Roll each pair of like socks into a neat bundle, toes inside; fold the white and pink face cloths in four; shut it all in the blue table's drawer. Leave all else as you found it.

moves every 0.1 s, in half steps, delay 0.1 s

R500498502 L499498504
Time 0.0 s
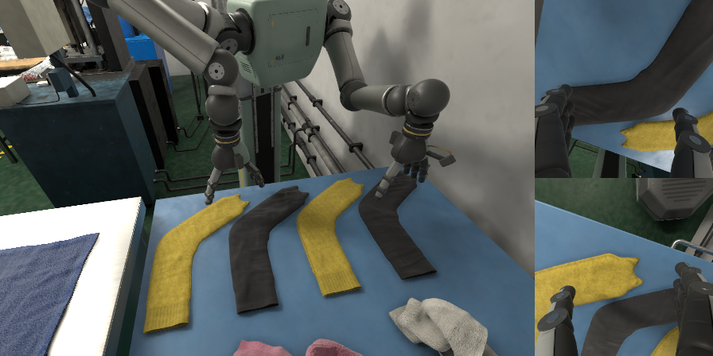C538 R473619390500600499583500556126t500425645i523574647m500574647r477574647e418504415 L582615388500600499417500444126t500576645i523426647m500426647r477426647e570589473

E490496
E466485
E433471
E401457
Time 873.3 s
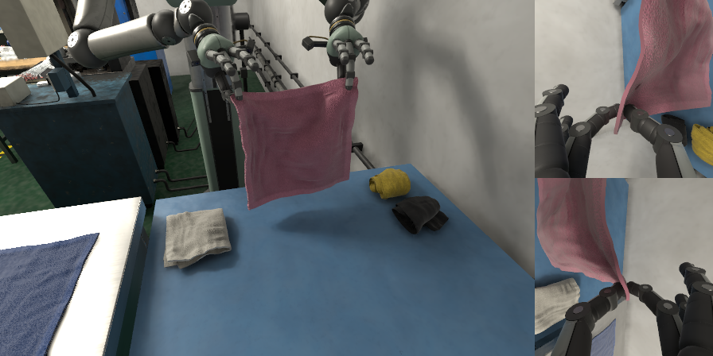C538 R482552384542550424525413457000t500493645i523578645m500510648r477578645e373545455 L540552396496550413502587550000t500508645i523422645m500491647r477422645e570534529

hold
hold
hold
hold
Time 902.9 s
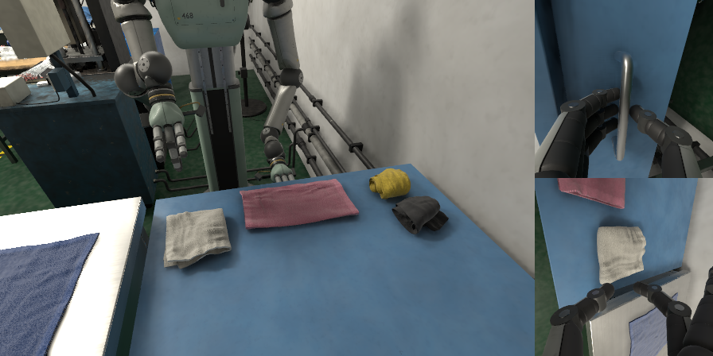C538 R443593384520579442526438426024t500478645i523602629m500520646r477603629e400592480 L513659419520528406494596527011t500515645i523490647m500487647r477489647e522597545

Lt500495500i500506500m500505500r500506500
Lt500495500i500505500m500505500
Lt500495500m500505500r500504500
Lt500495500m500505500r500502500
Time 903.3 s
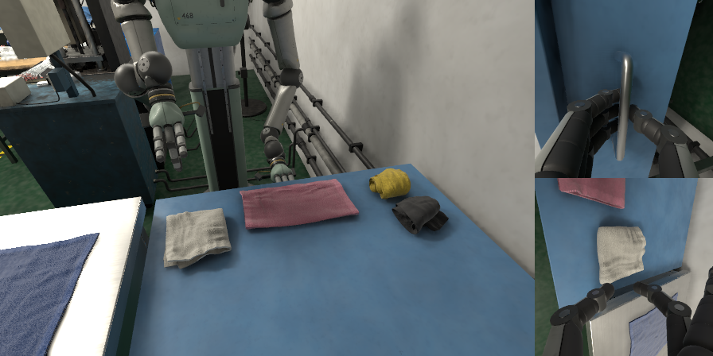C538 R443593384520579442526438426024t500478645i523602629m500520646r477603629e400592480 L513659419520528406494596527000t500510645i523495647m500492647r477495647e522597545

Lt500498499i500502499m500501499r500502499
Lt500491496i500505498m500505498r500505498
Lt500483491i500509496m500510496r500509496
Lt500482490i500511495m500511495r500511495
Lt500479488i500511495m500513494r500511495
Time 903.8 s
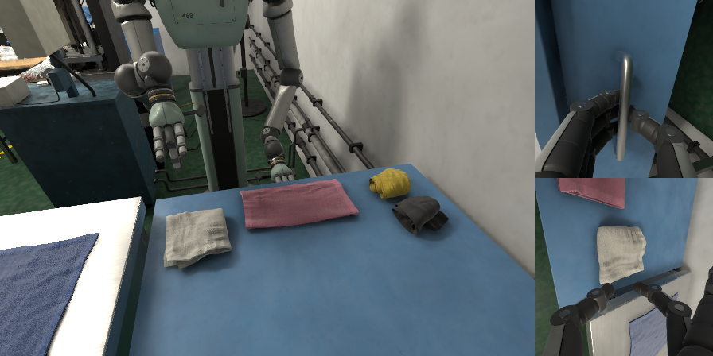C538 R443593384520579442526438426024t500478645i523602629m500520646r477603629e400592480 L514659419520528406494596527000t500506644i523499645m500493647r477499645e522597545

Lr500509496
Lt500481489
Lm500514494
hold
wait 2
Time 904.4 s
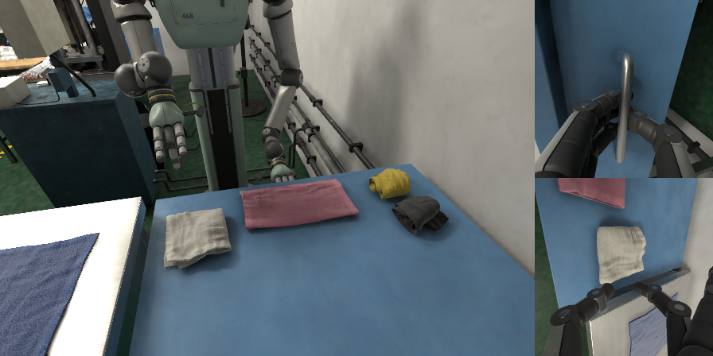C538 R443593384520579442526438426024t500478645i523602629m500520646r477603629e401592481 L514659418520528406494596527000t500504643i523502644m500492647r477502644e522597545

hold
L497496510
L497496512
L496496515
L495496519
L494496523t500481488
L493496525
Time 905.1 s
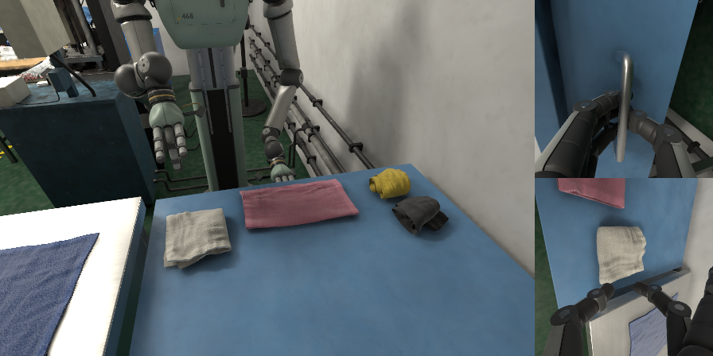C538 R443594383520579442526438426024t500478645i523602629m500520646r477603629e401592481 L514659419520528406494596527000t500505643i523502645m500492647r477502645e522597546

L492496529i500509496r500508496
L491496533
L490496535
L491496533
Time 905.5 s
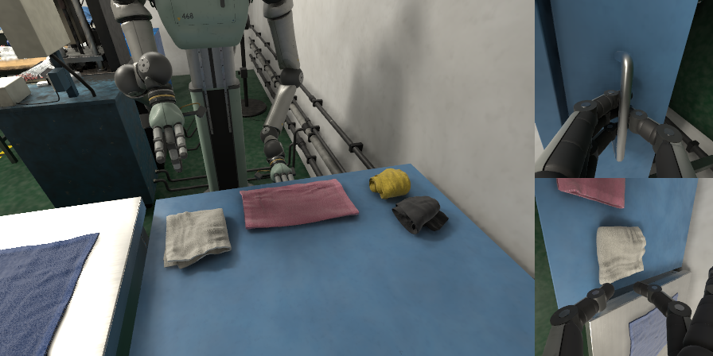C538 R443594383520579442526438426024t500478645i523602629m500520646r477603629e401592481 L513659421520527406494596527000t500505643i523502645m500492647r477502645e522597548

L493498525
hold
hold
L497496512
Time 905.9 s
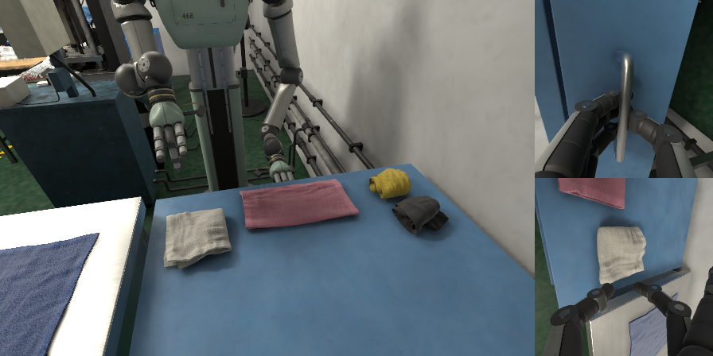C538 R443593384520579442526438426024t500478645i523602629m500520646r477603629e401592481 L513659424520527406494596527000t500505643i523502645m500492647r477502645e522597549

Lm500515494
hold
L496496514
L495498517
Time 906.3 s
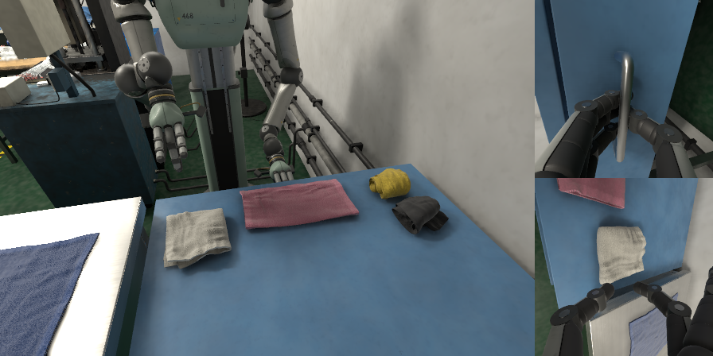C538 R443593383520579442526438426024t500478645i523602629m500520646r477603629e401592481 L513659424520527406494596527000t500505643i523502645m500493647r477502645e522597549

L493498525t500480488
L492496531e508496515
L489496539
L490496543
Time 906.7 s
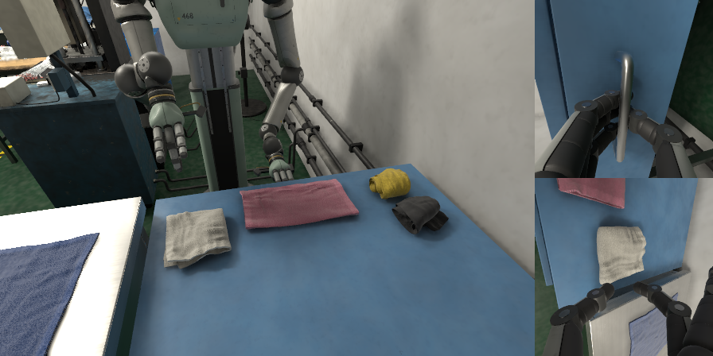C538 R443594383520579442526438426024t500478645i523602629m500520646r477603629e401592481 L512659427520527406494596527000t500505643i523502645m500493647r477502645e523596552

L489496549
L488496553
L486496558
L486496560
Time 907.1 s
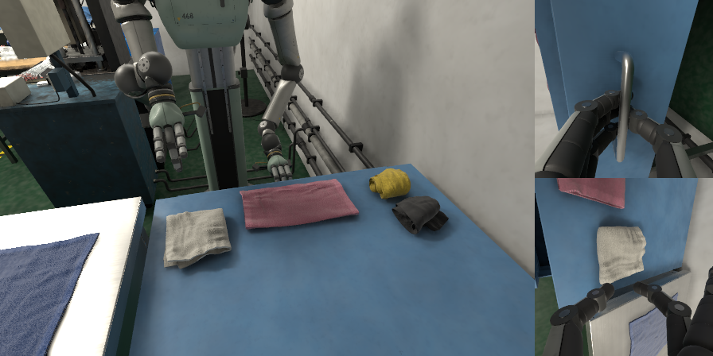C538 R443594383520579442526438426024t500478645i523602629m500520646r477603629e401592481 L510659435520528406494596527000t500505643i523502645m500493647r477502645e524595558

L484496564
L484496566
L482496568
L482496568
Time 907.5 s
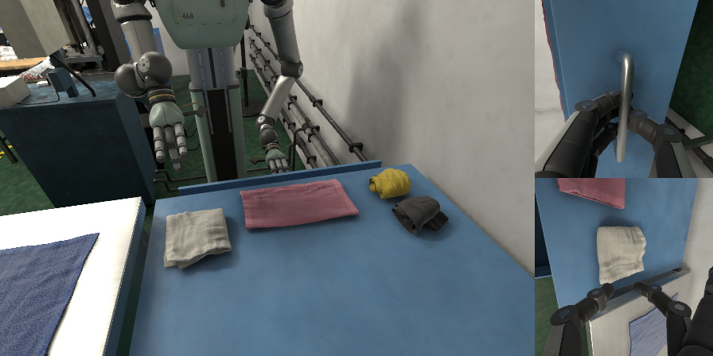C538 R443593383520579442526438426024t500478645i523602629m500520646r477603629e401592481 L508659447520528406494596527000t500505643i523502645m500493647r477502645e523592565

L481496568
L481496568
L482496566e504486532
L483496562
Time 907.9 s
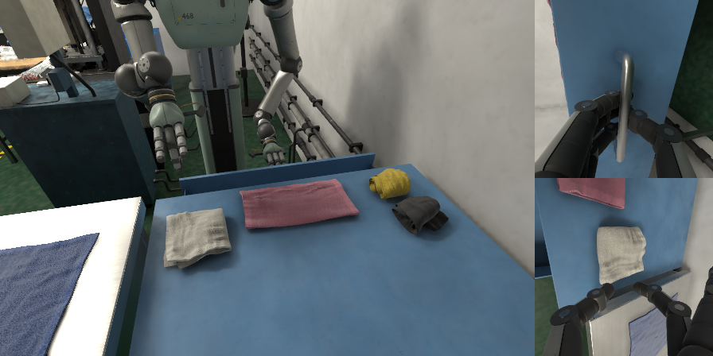C538 R443593384520579442526438426024t500478645i523602629m500520646r477603629e401592481 L506659458520528406494596527000t500505643i523502645m500493647r477502645e523590572

L484496558
L483496555
L484496552
L485496546
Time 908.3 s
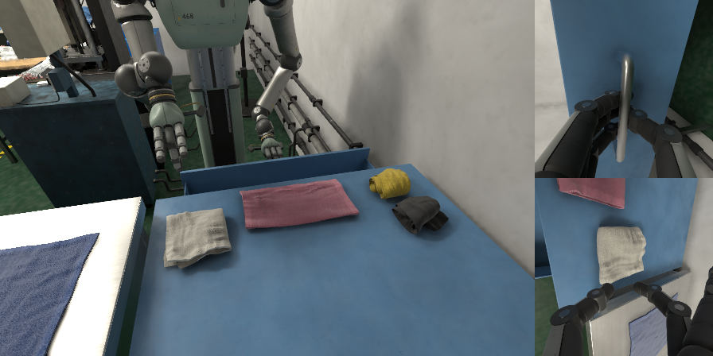C538 R443593384520579442526438426024t500478645i523602629m500520646r477603629e401592481 L504659467520527406495596527000t500505643i523502645m500493647r477502645e523587577

L487496538
L487496532
L489496526
L490496522
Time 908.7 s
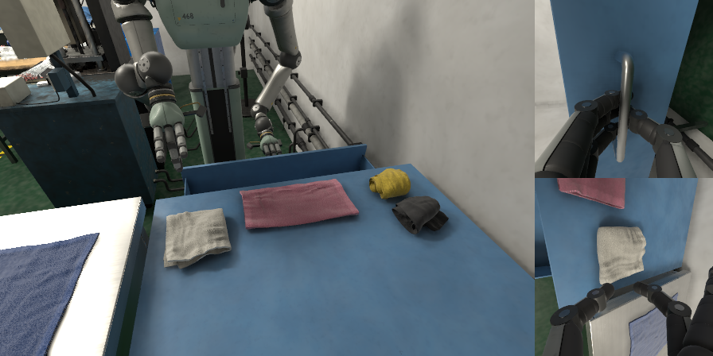C538 R443593384520579442526438426024t500478645i523602629m500520646r477603629e401592480 L503659472520527406495596527000t500505643i523502645m500493647r477502645e523586580

hold
hold
hold
L491496526
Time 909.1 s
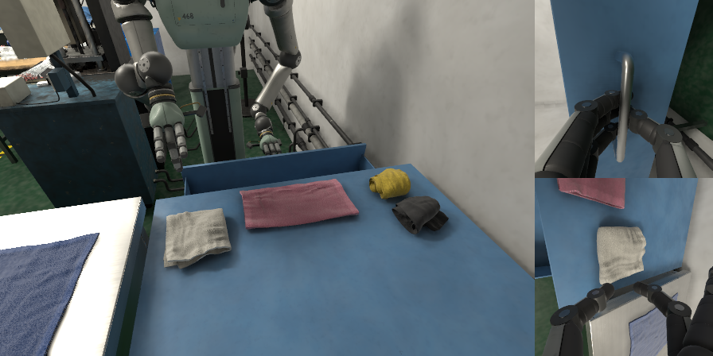C538 R443593384520579442526438426024t500478645i523602629m500520646r477603629e401592480 L503659472520527406495596527000t500505643i523502645m500493647r477502645e523586580

L489496539
L489496547
L490496545
L493496531
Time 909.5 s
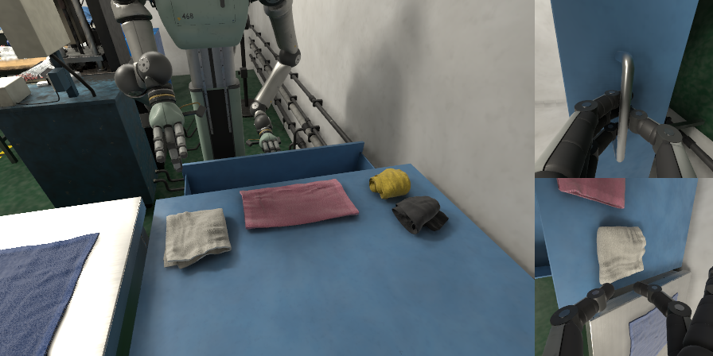C538 R443593384520579442526438426024t500478645i523602629m500520646r477603629e401592481 L502659478520527406494596527000t500505643i523502645m500493647r477502645e522584583

hold
L497496512m500515493
hold
L496496514
L495496526
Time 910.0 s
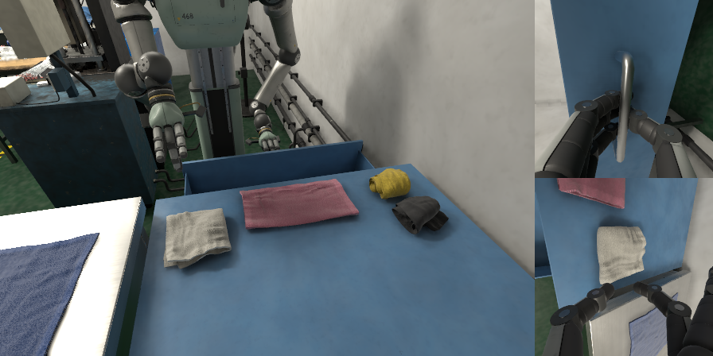C538 R443593383520579442526438426024t500478645i523602629m500520646r477603629e401592480 L502659479520527406494596527000t500505643i523502645m500493647r477502645e522584584

L492496537
L490496545r500508495
L490496545
L493496533r500508496
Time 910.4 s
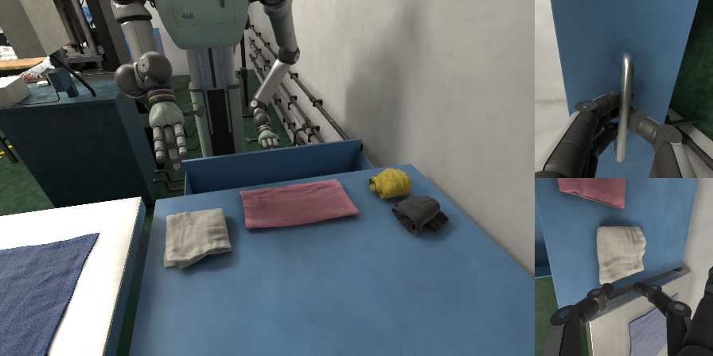C538 R443593384520579442526438426024t500478645i523602629m500520646r477603629e401592480 L501659484520527406495596527000t500505643i523502645m500493647r477502645e521582586

hold
hold
L495496526
L492496537
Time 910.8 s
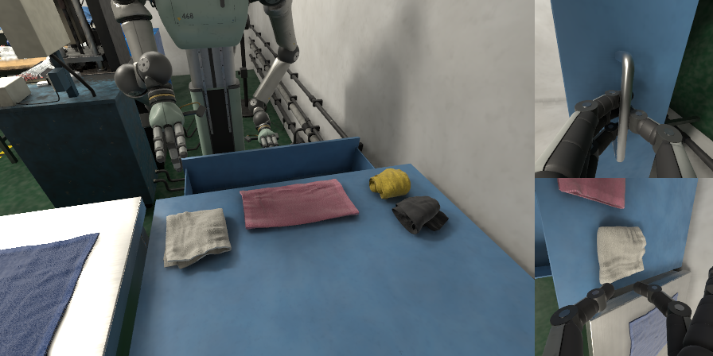C538 R443593384520579442526438426024t500478645i523602629m500520646r477603629e401592480 L500659486520527406495596527000t500505644i523502645m500493647r477502645e521582587

L489496547
L492496545
L493496533
hold
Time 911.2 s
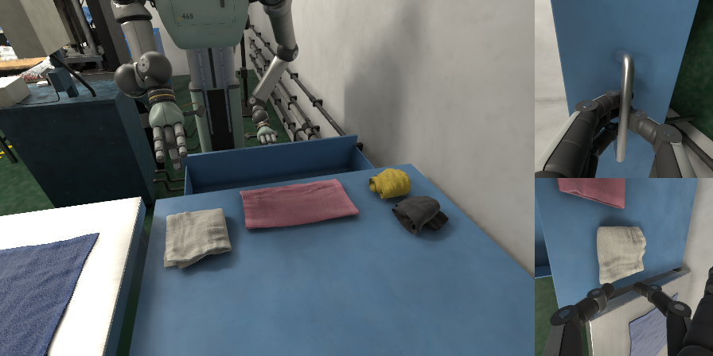C538 R443593384520579442526438426024t500478645i523602629m500520646r477603629e401592480 L499659492520527406494596527000t500505643i523503645m500493647r477502645e520580590

hold
hold
L495496526
L492496537e502492509
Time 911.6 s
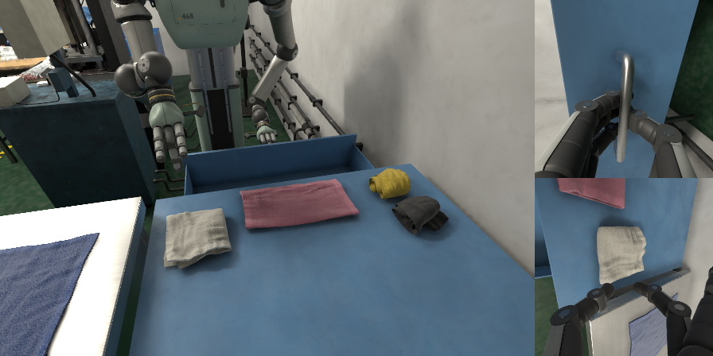C538 R443593383520579442526438426024t500478645i523602629m500520646r477603629e401592480 L499659492520527406494596527000t500505644i523502645m500493647r477502645e519580590

L492496545
L492496543
L493496533
hold
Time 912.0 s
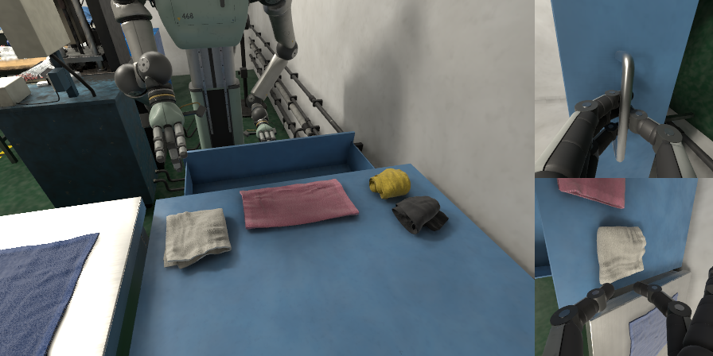C538 R443593384520579442526438426024t500478645i523602629m500520646r477603629e401592480 L498659498520527406494596527000t500505644i523503645m500493647r477502645e519578592

hold
hold
L497496510t500489495i500504498m500508497r500504498
L498496506t500501500i500501500m500501500r500501500
Li500499500m500499500r500499500
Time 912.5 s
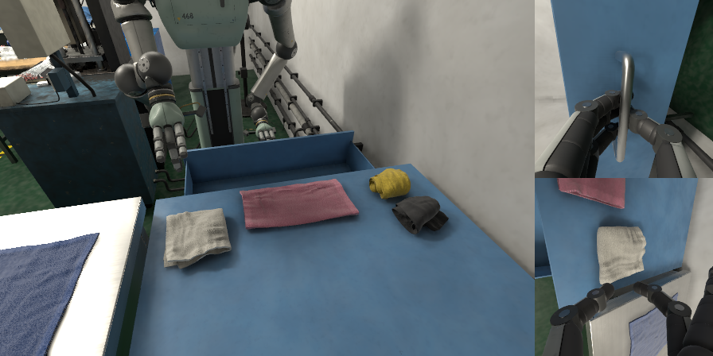C538 R443593384520579442526438426024t500478645i523602629m500520646r477603629e401592480 L498659499520527406494596527000t500505644i523503645m500492647r477502645e519578592

Lr500499500
Lt500500499i500499499m500499499r500499499
L499498504t500500499i500499499m500499499r500499499
Lt500504499i500495500m500495500r500495500
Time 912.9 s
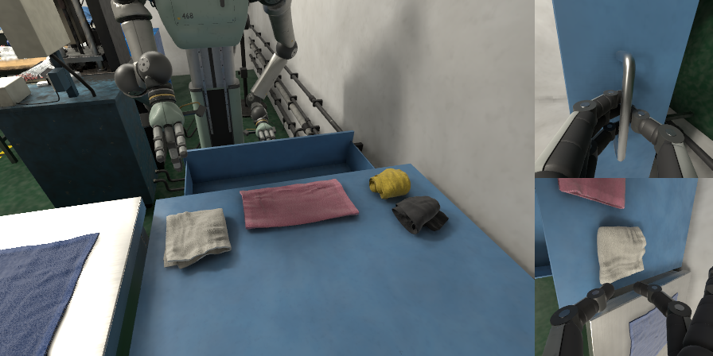C538 R443593384520579442526438426024t500478645i523602629m500520646r477603629e400592480 L498659499520527406495596527000t500508644i523500645m500491647r477500645e519578592

Lt500510500i500489500m500493500r500489500
Lt500515500i500480501m500490500r500480501
L498498506t500515501m500489500
L495492526t500514501i500484502m500489500r500484502
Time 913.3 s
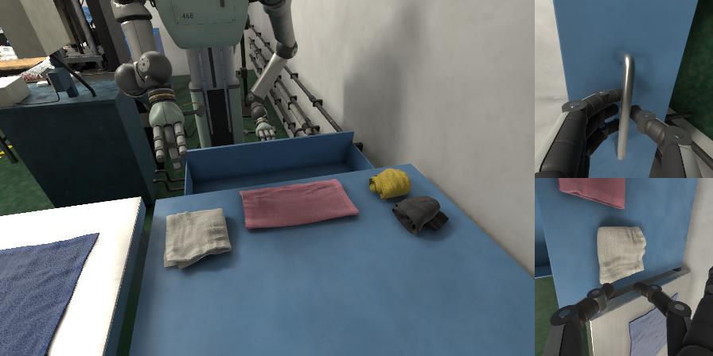C538 R443593384520579442526438426024t500478645i523602629m500520646r477603629e400592480 L498659500520528406494596527020t500520644i523485646m500482647r477485646e519578592

L492486543t500512501i500487501m500489500r500487501
L494480544502500501500t500507500
L499476535504500501500t500503500m500496500
L501476527504500501500r500498500
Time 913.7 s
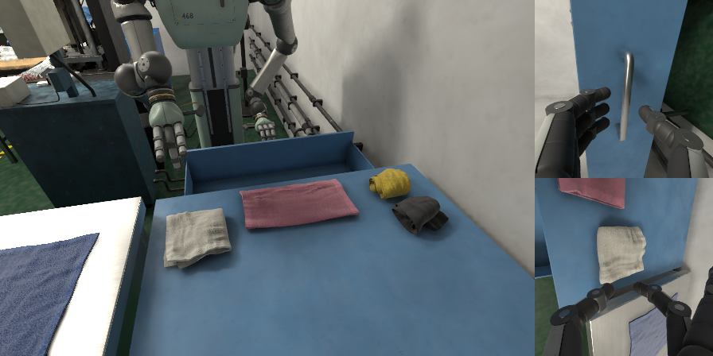C538 R443593384520579442526438426024t500478645i523602629m500520646r477603629e400592480 L497655508520529407494596529040t500530645i523473647m500472647r477473647e521573597

L501478525504500501500
L502486517
L500494506
hold
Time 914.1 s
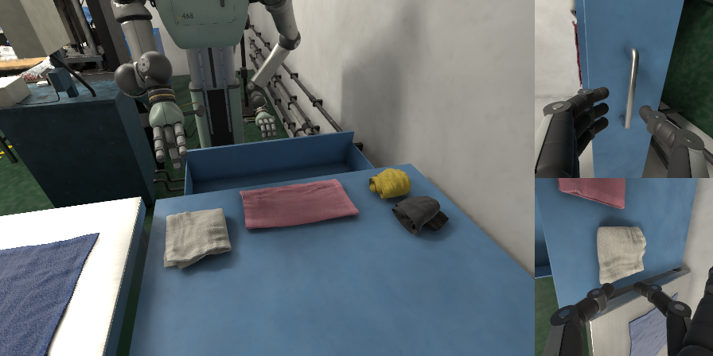C538 R443593384520579442526438426024t500478645i523602629m500520646r477603629e400592480 L497652511520531407493595531040t500530645i523472647m500472647r477472647e523570599

hold
L500498500
R499500502e492496500 L500494500
Re478490498 L499486502e501488498
Re461482498 L499478502e501478498
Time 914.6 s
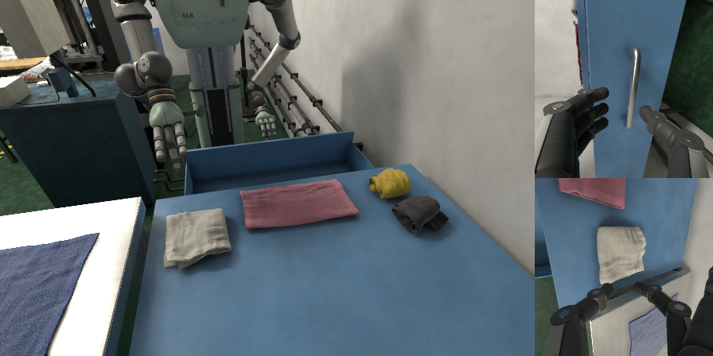C538 R443593384520579442526438426024t500478645i523602629m500520646r477603629e398591480 L497651511520531407493595530040t500530645i523472647m500472647r477472647e523569599

Re448474494 L499470502e499470498
Re442466492 L498466501e498466499
Re440464492 L498464501e498466499
R499498502e444462491 L499464502e498466499
